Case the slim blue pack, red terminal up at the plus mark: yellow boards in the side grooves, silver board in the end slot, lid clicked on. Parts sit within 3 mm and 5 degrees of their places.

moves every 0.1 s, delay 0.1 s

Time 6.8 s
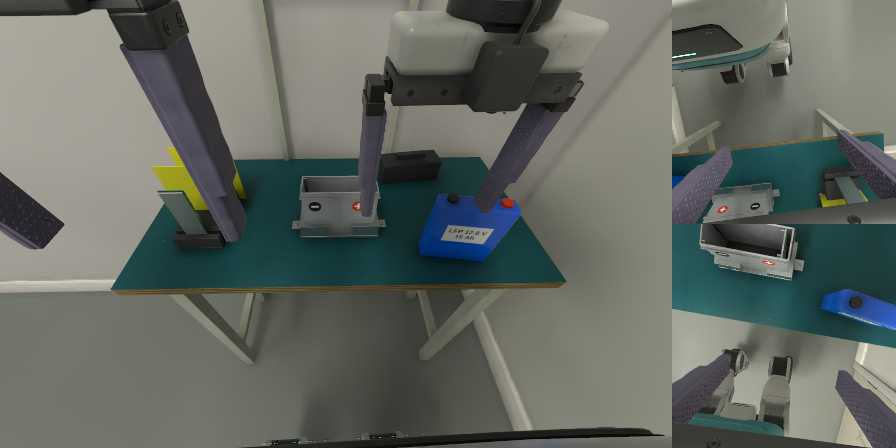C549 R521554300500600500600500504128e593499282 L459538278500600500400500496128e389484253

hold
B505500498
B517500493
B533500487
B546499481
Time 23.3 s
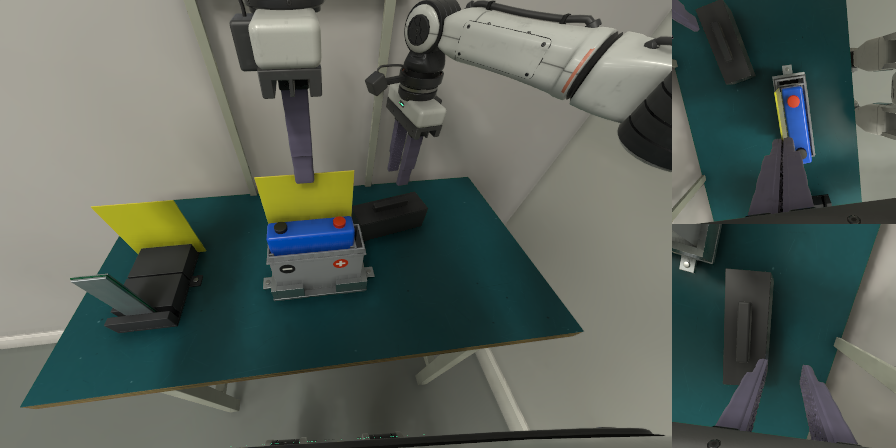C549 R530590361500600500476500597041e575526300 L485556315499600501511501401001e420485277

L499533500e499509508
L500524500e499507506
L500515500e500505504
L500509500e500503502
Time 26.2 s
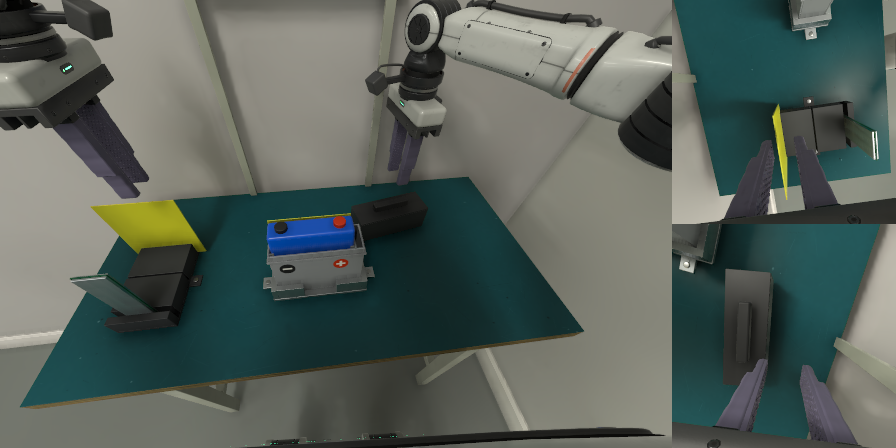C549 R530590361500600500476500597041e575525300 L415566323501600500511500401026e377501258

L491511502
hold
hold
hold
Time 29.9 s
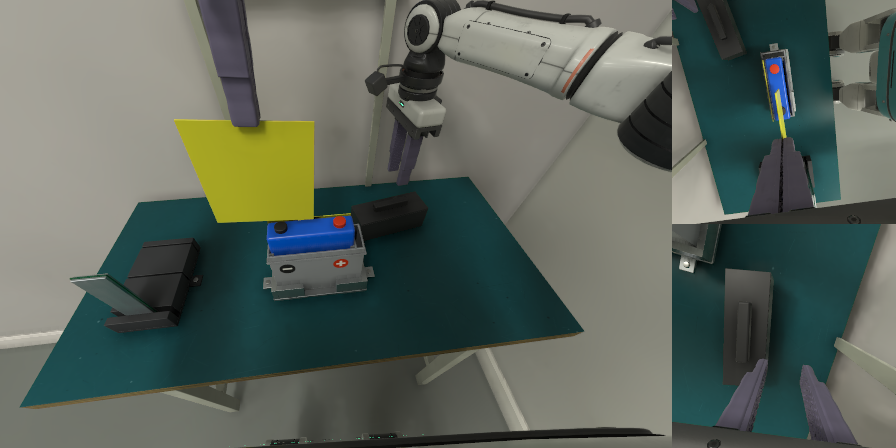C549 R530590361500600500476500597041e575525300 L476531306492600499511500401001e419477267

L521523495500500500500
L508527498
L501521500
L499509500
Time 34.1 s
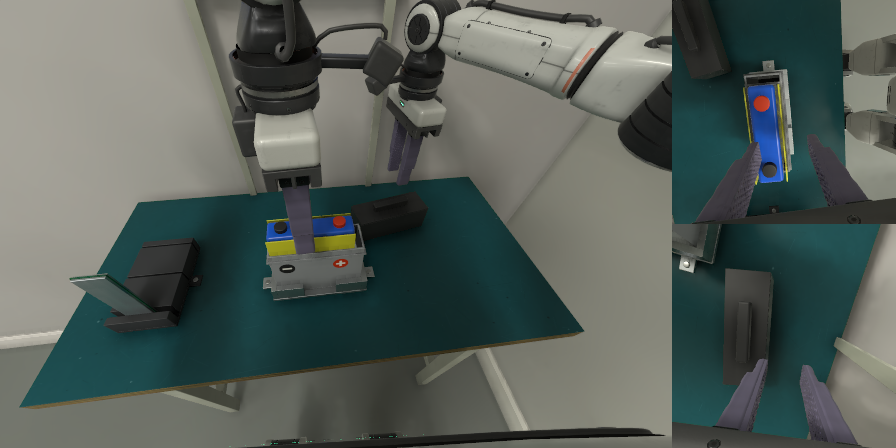C549 R530590361500600500476500597041e575525300 L482568303500600500521500402057e414485274

L450493490500469500500e463493469
L449496490500468501500e463497468
L449498490499468501500e461507471
L449499490499468500500e456520477
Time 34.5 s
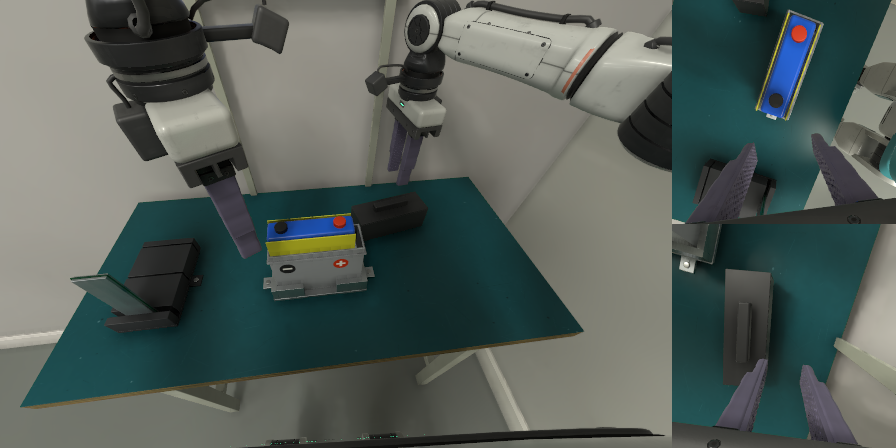C549 R530590361500600500476500597041e575526300 L461565299500600500562500421067e397482261

L448500491500468501500e453531480
L448501491500469501500e455537480
L448501491500468501500e461537476
L448503491499468501500e467537474
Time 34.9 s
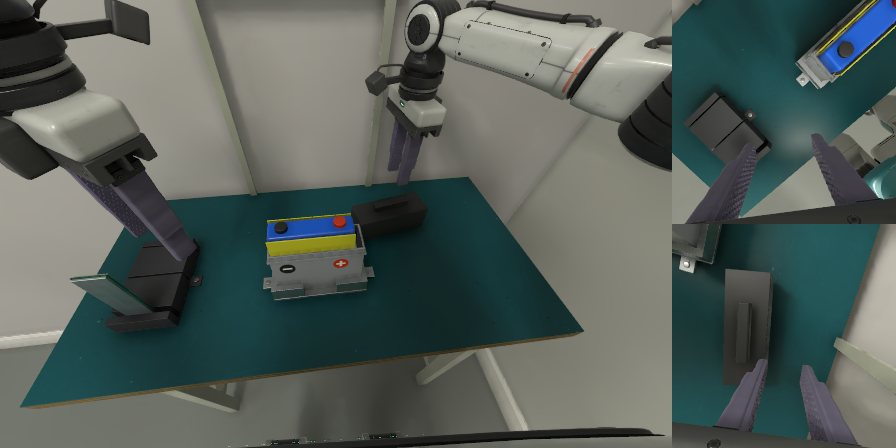C549 R530590361500600500476500597041e575526300 L438564295501600500591499459067e377495251

L449506491499469501500e471538473
L457511492500474501500
L471515495500483502500
L485514498499491502500
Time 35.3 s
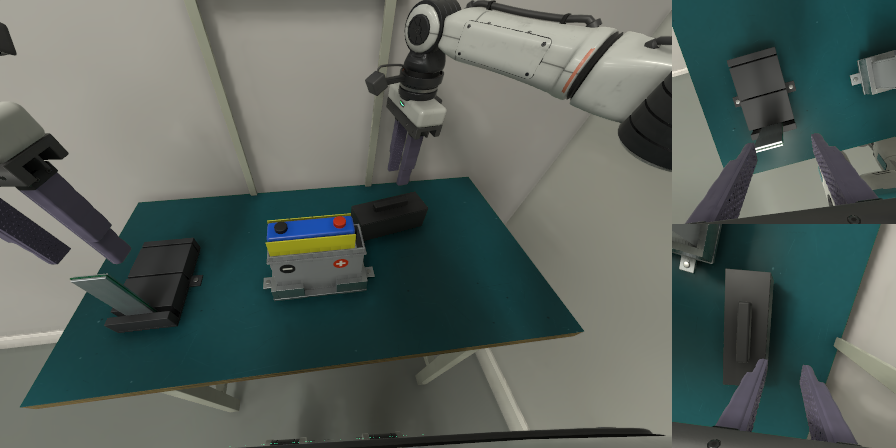C549 R530590361500600500476500597041e575526300 L418567291502600500600498503067e364511239

hold
L499501500
hold
hold
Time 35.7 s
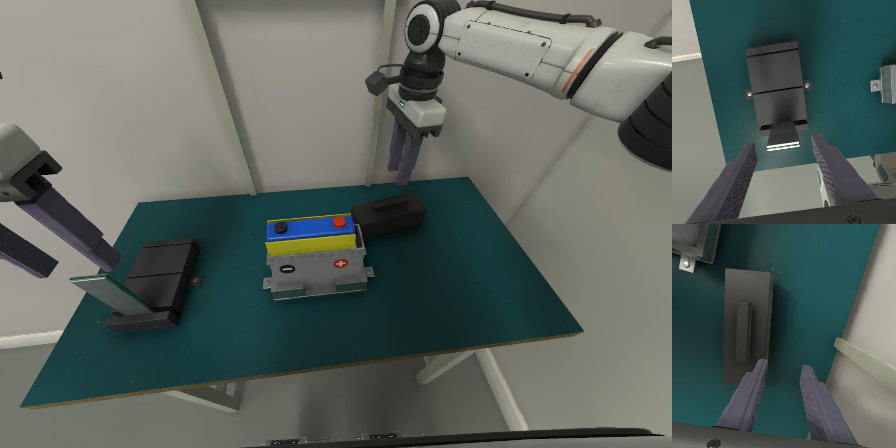C549 R530590361500600500476500597041e575526300 L414571291500600500599500511067e362514237

L499511502501500500500
L498522502
L499524501
L500520501500500501460e498510503
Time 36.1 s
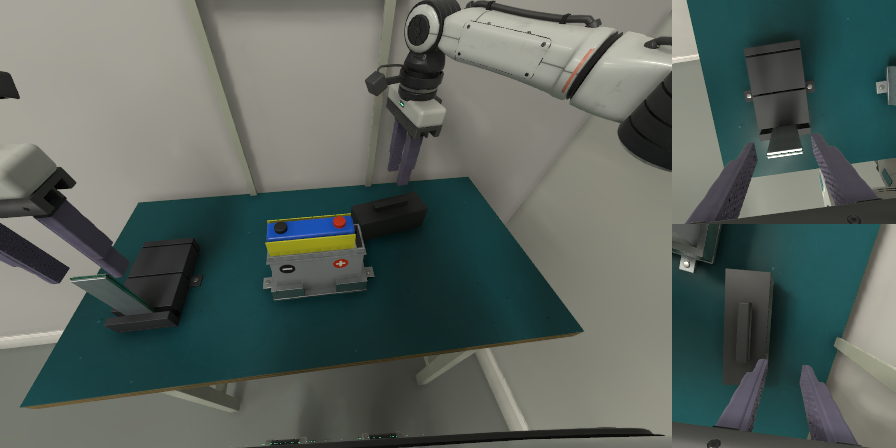C549 R530590361500600500476500597041e575526300 L413577291500600500599500511067e362516237

L500512500500500501460
L500504500500500500460
L500500500500500499460
L500500500500500500490
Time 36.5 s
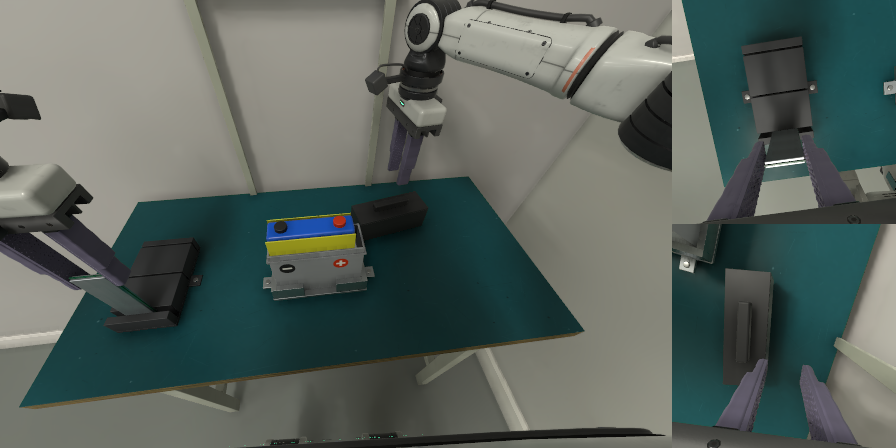C549 R530589361500600500476500597041e575525300 L413581291500600500599500511044e361519238

L500500500500500500490
L500498500500500500490
L500491500
L501483500
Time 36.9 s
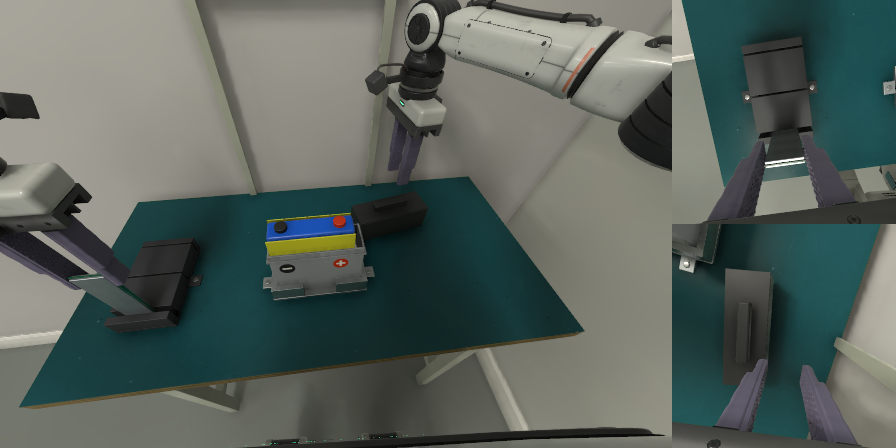C549 R530589361500600500476500597041e575525300 L413580291500600500599500512044e361519238

L503476500500501500500
L506471501500503500500
L519469504500509501500
L532470507501515502500e519465522
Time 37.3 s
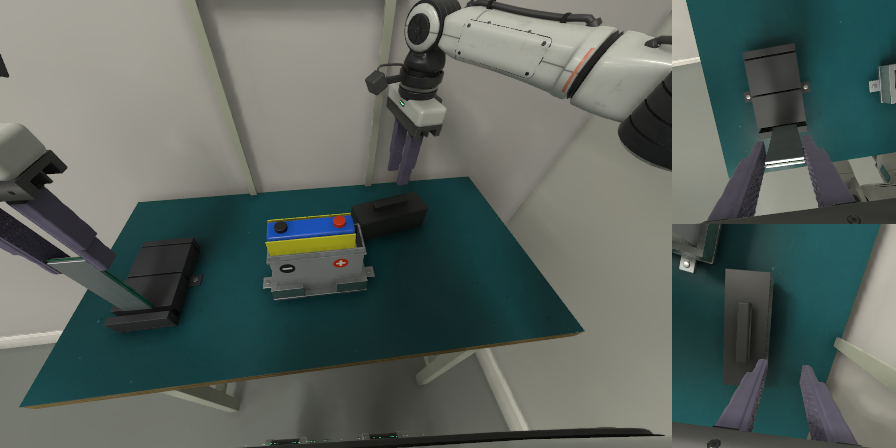C549 R530589361500600500476500597041e575525300 L415569292500600500600500508044e362515239

L540471508501519502500e524463525
L542471508501520501500e527467525
L542473508500520501500e529471525
L542473508500520501500e531473524
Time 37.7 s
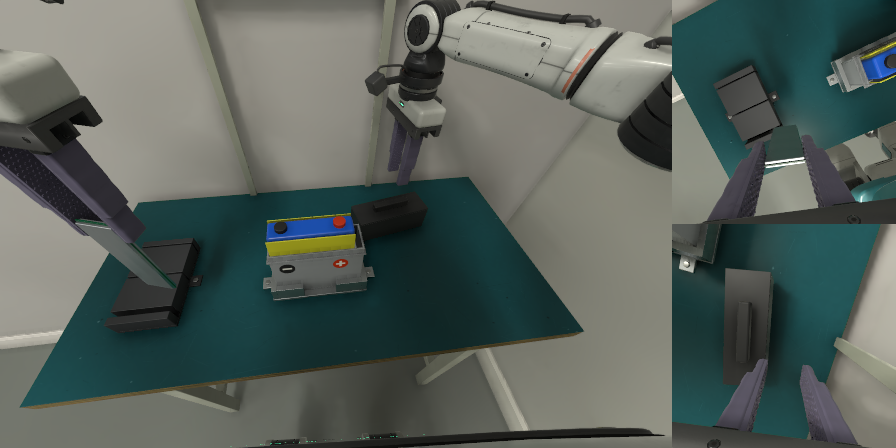C549 R530590361500600500476500597041e575525300 L433556295497600502598504479044e373500249

L543473508500519501500e533475522
L543473508500519501500e535478521
L542474509500520501500e537481520
L543476509500521501500
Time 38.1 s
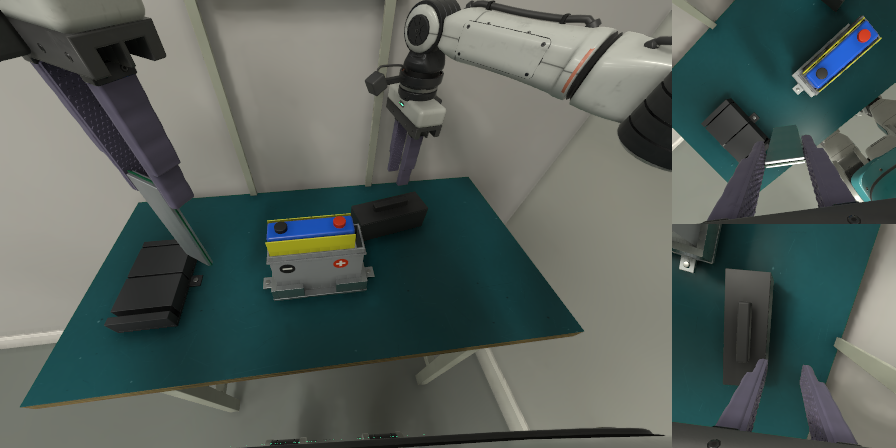C549 R530590361500600500476500597041e575525300 L452544299495600503587506451044e388489260

L546483509500522502500
L548491510500522502500
L549497510500523502500
L549499510500523502500e546497518
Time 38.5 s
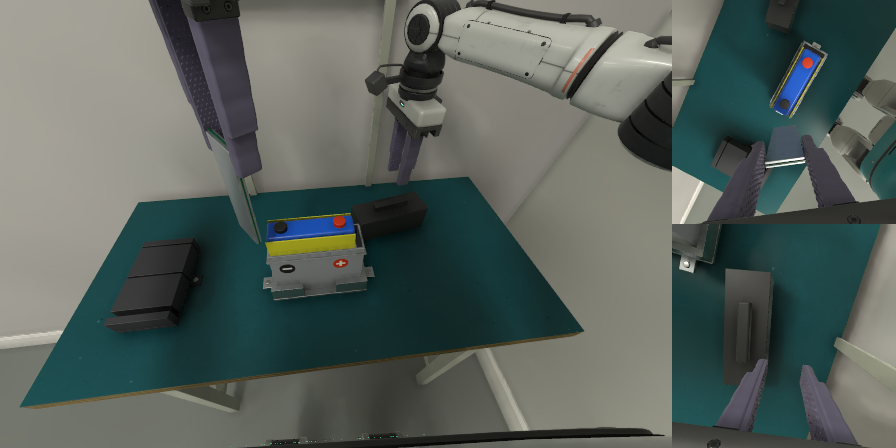C549 R530590361500600500476500597041e575525300 L472538303493600504566508425044e407483269

L550500510500523502500e548499515
L550500510500523502500e550502513
L549501510500523503500
L547503510500522503500
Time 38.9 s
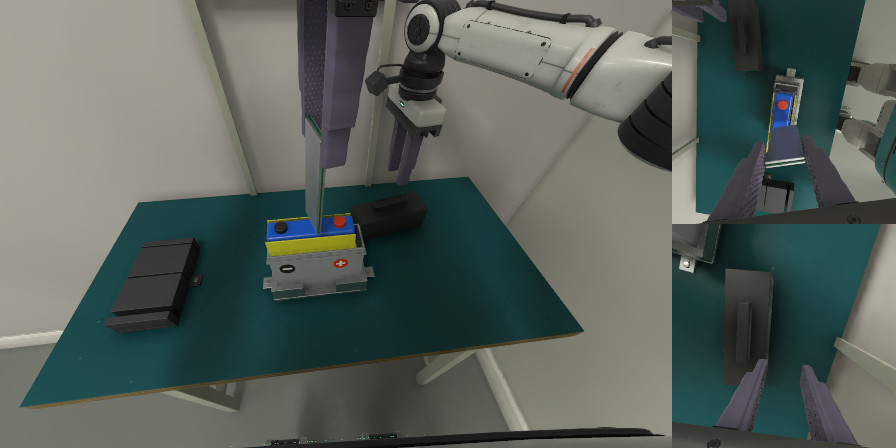C549 R530590361500600500476500597041e575525300 L494538307490599506535509407044e428483276

L538511507499518502500
L525520505500512501500
L512525503500506500500
L503524501
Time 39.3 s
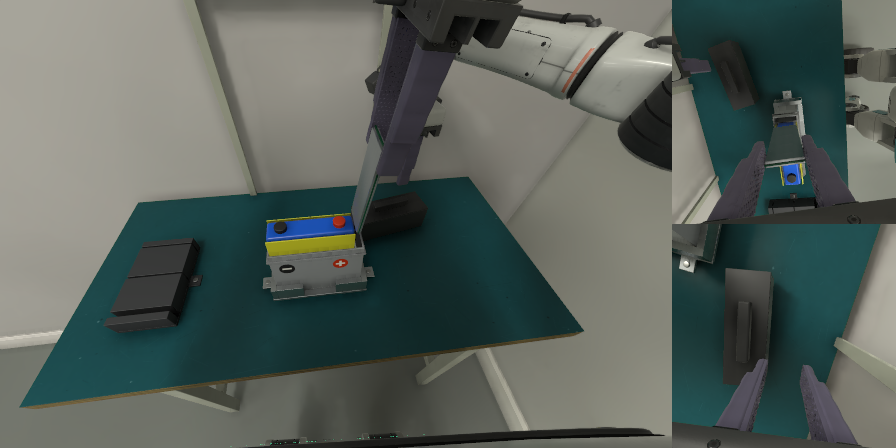C549 R530590361500600500476500597041e575525300 L509544309488599508512509401044e446488280

L499515500
L499505500
hold
hold
L500500501
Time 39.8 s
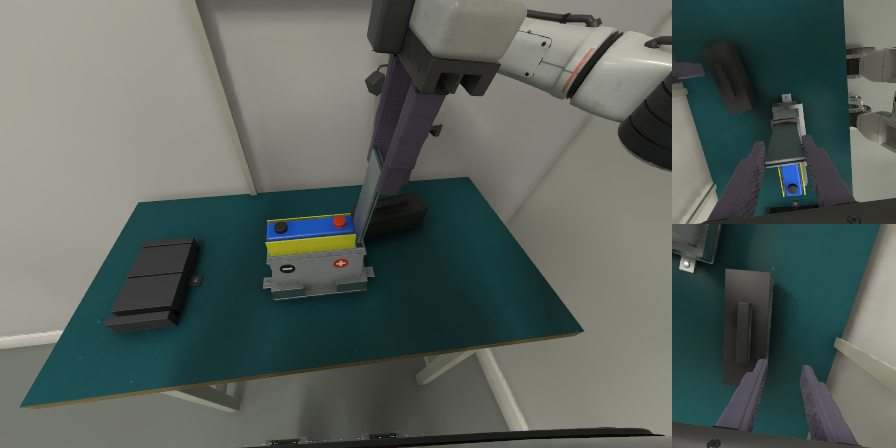C549 R530590361500600500476500597041e575525300 L509549310489599508511509401044e445490282

L500500502501500499500
L500502501
L499503500
L499504500
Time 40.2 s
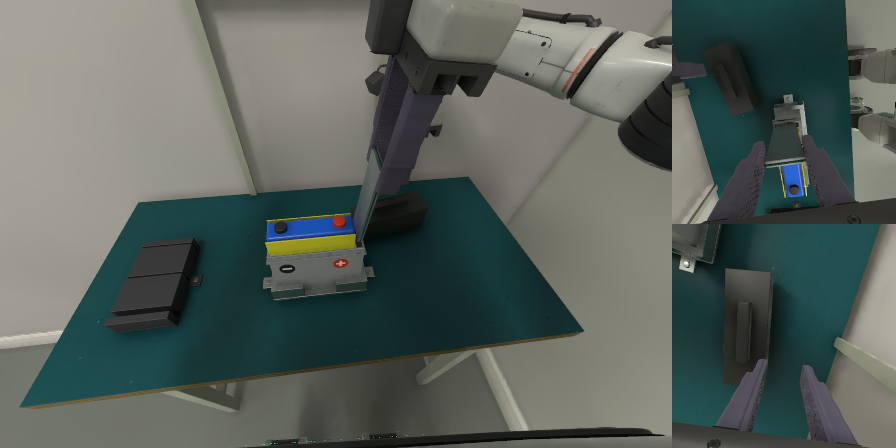C549 R530590361500600500476500597041e575525300 L509550310490599509511510401044e444490282

L500503500
L501502500
L502502499
L502502498
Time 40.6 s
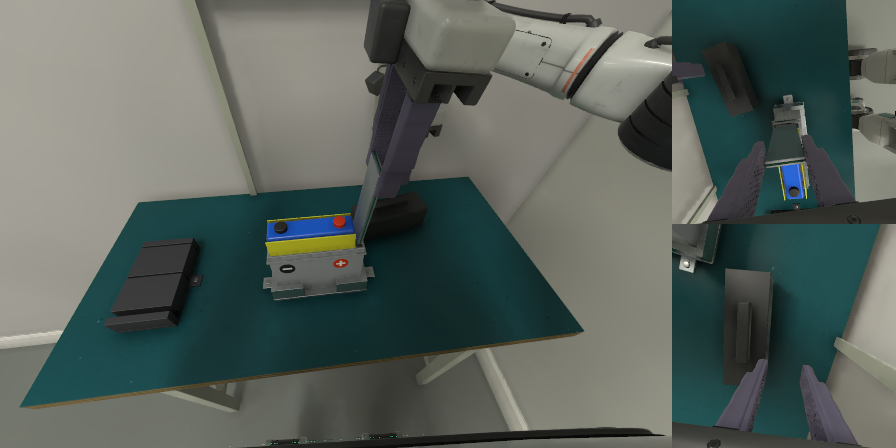C549 R530590361500600500476500597041e575525300 L509551310490599508511510401044e444491282

L501502498
L498502501498500497500
L494503504496500494500
L492504505495500492500
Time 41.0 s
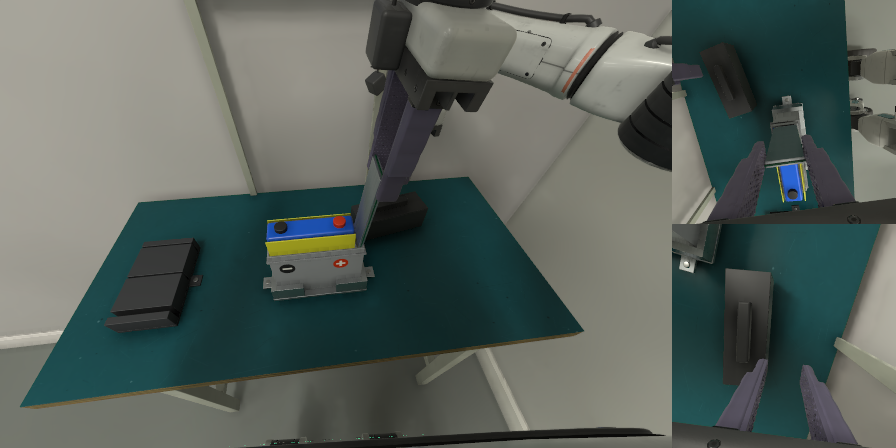C549 R530590361500600500476500597041e575525300 L509552310491599507511509401044e443491283

L493507505495500492500
L496515504
L499525502499500499500
L500540500e496512507
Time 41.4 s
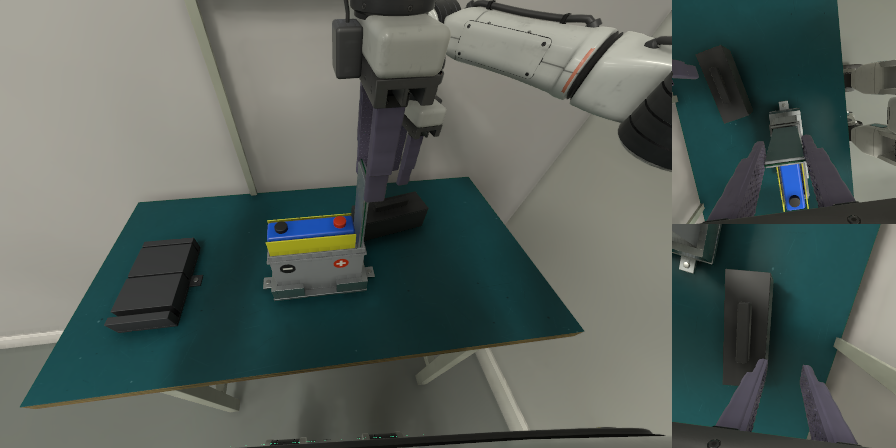C549 R530590361500600500476500597041e575525300 L506556312501600501512501401044e435495286

L500549500e497515509
L500543500
L500530500
L500518500
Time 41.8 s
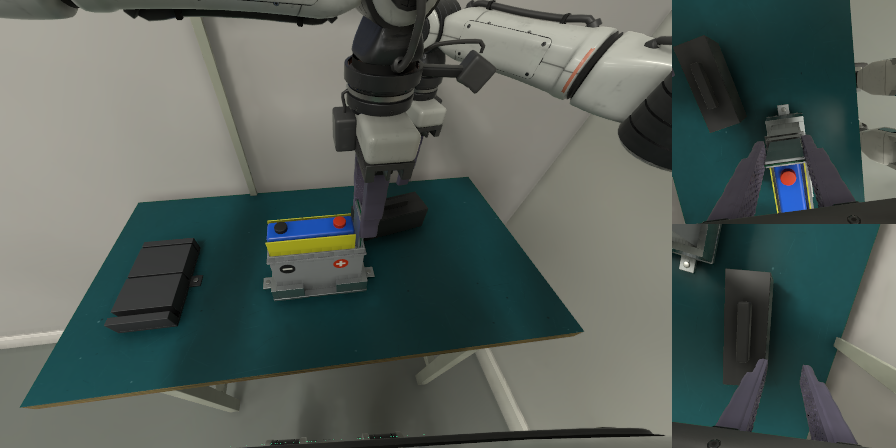C549 R530590361500600500476500597041e575525300 L506575312500600501512501401044e434502290

L500510500
L500505500
hold
hold
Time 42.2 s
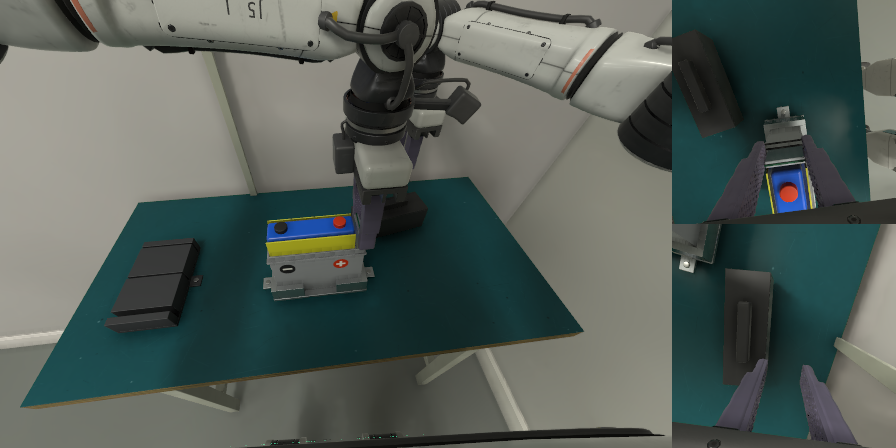C549 R530590361500600500476500597041e575526300 L506580312501600501512501401044e434504291

R497500492500499500500
R494500482500498500500
R492500473500497500500e515494495
R490500468499496500500
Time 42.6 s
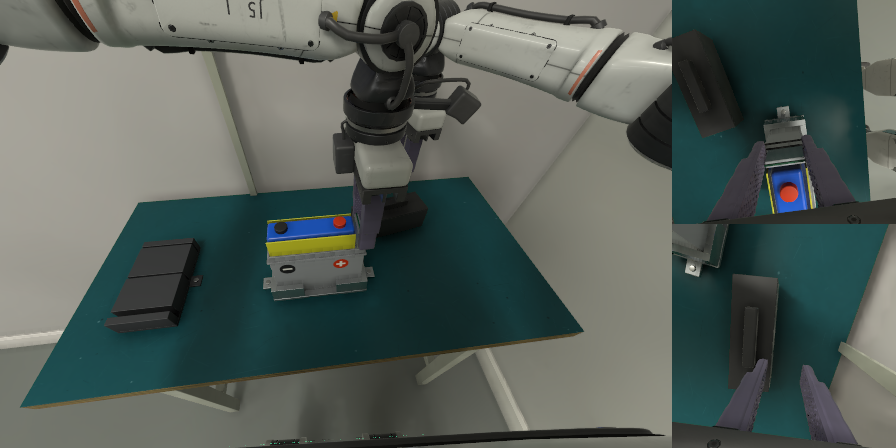C549 R529590357500600501475499597041e577525299 L506580312501600501512501401044e434504291

R491500472499497500500
R494500479500498500500
R497500489
R499500497499499500500
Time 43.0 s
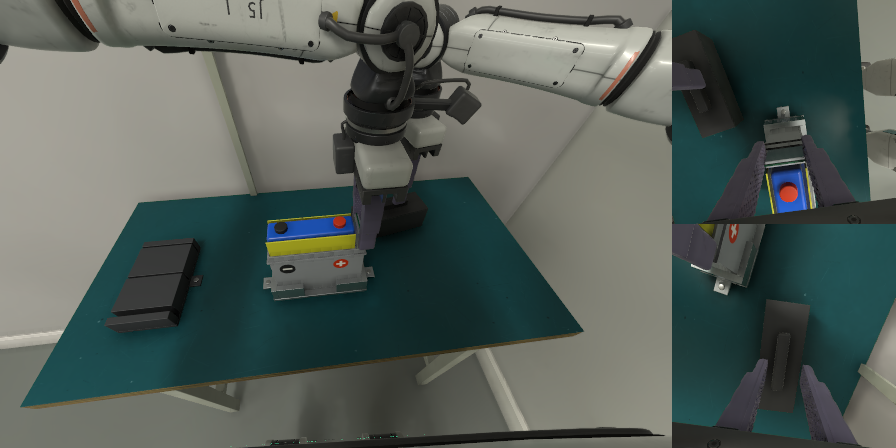C549 R525590345500600501470499595041e583524297 L506580312501600501512501401044e434504291

hold
hold
R500509500 L500501500500500500516
R500517501
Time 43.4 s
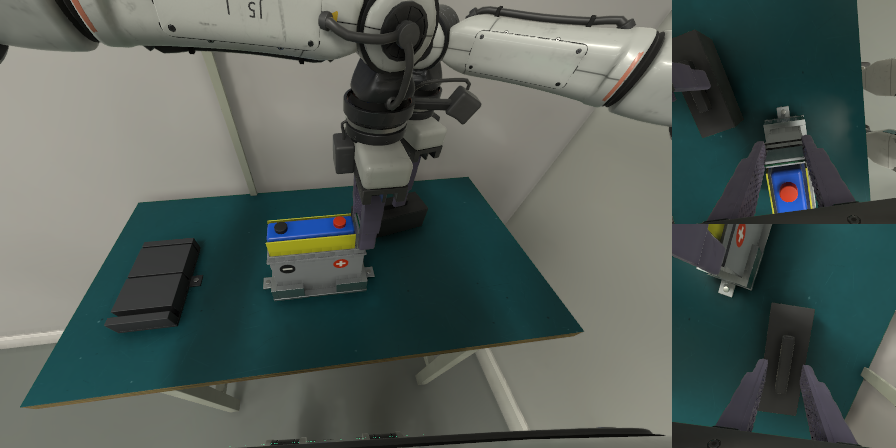C549 R525590345500600500470500595041e583524297 L506580312501600501512501401044e434504291

R500519501
R500515501
R500509500
R500503500
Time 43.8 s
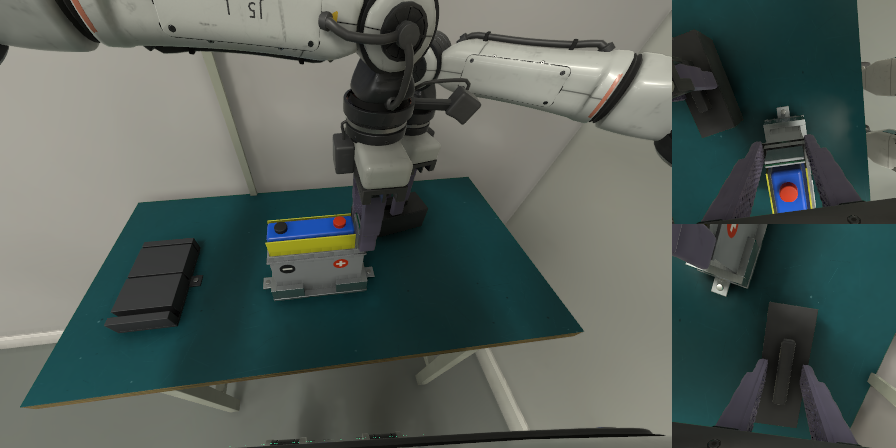C549 R525597345500600500469500595041e583527298 L506580312500600501512501401060e434504291

hold
R500500500500500500460
hold
hold
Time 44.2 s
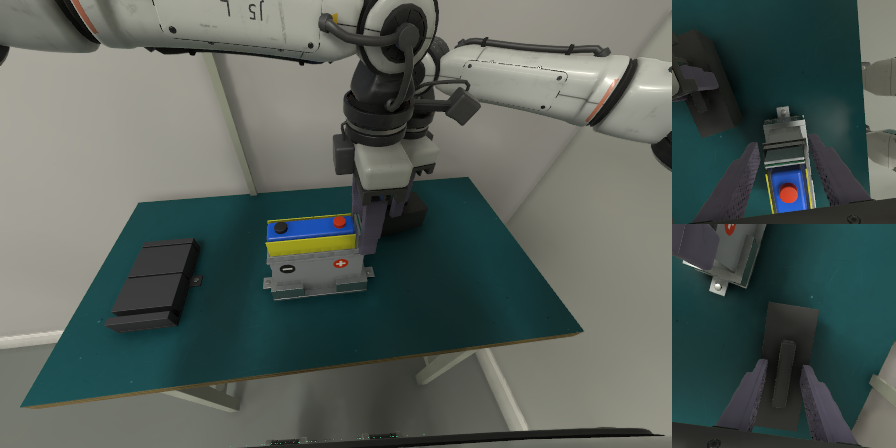C549 R525598345500600500469500595041e583528298 L506580312501600501512501401060e434504291

hold
hold
hold
L500498500
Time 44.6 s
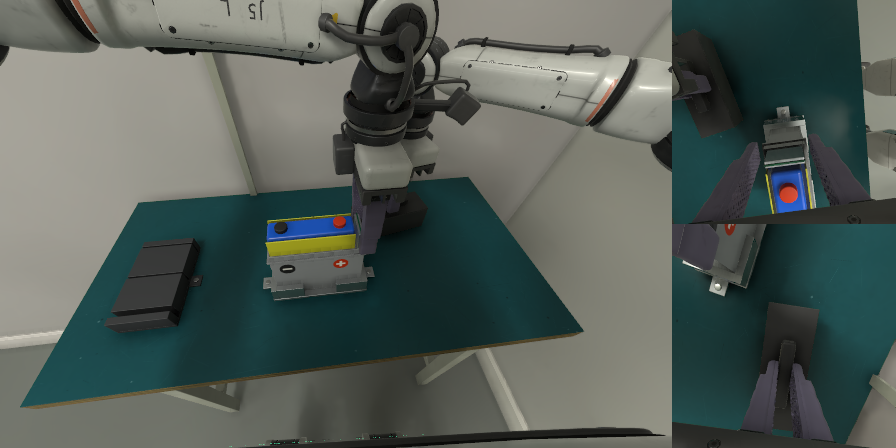C549 R525598345500600500469500595015e583528298 L506580312501600501512501401060e434504291

L500487500
L498475502
L487472507
R500498500 L476473514
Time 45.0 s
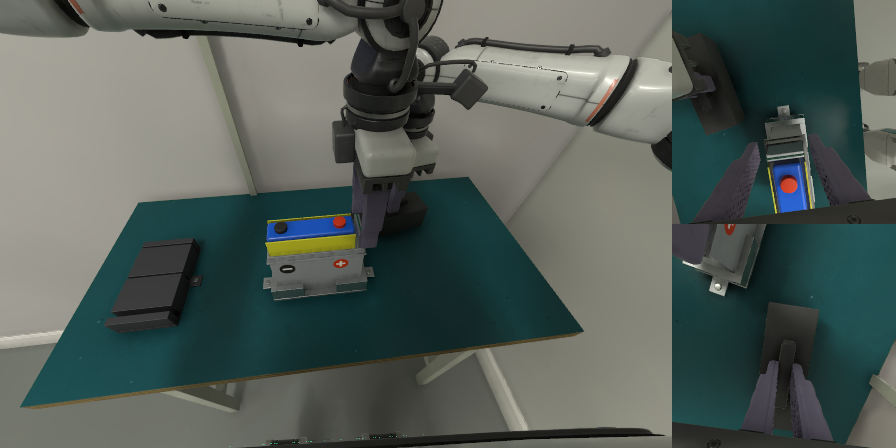C549 R525598345500600500469500595015e583528298 L506575312500600501512501401060e433502290

R498489498 L465477520
R495476496500501500500e499487498 L459481523
R489465490500502500500e495479498 L457482525
R483458484500502500500 L456483525
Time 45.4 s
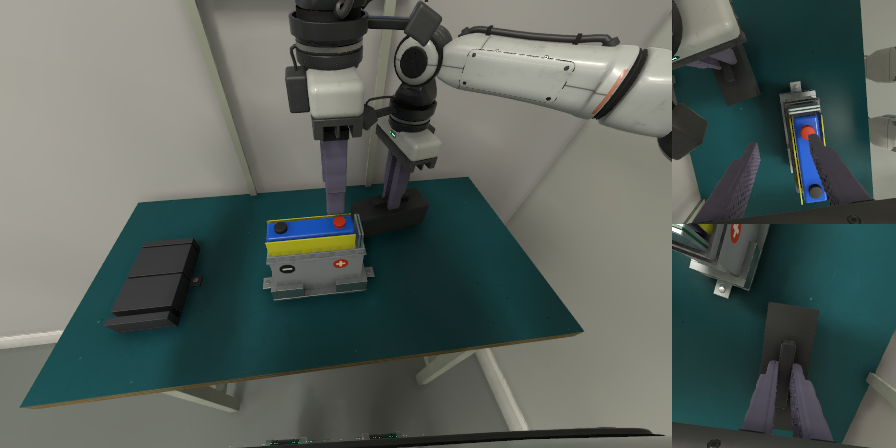C549 R524593344500600500470500595015e583525297 L492564320501600501512501401060e423500288

R481455482500503500500 L455486525
R481455481500503500500 L455490526500500501500e481501495
R480456481499503500500 L455495527e484502496
R480456481499503500500 L455498526
